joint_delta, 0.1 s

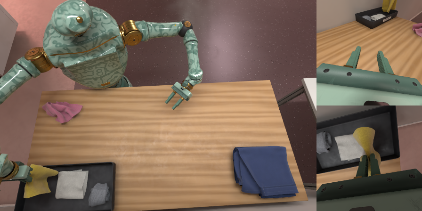R joints 113 55 -96 75 -128 104 3, 608 -436 237, 24 -13 -96, -29 -96 5, 8. L joints 15 82 -17 104 165 -56 -80, 478 322 180, 40 -85 -35, -92 -37 -16, 44. Torso joints 279. Base. Camera 798 130 1108, -34 13 -93, 35 94 0

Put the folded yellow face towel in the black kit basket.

R491502491433497478445496
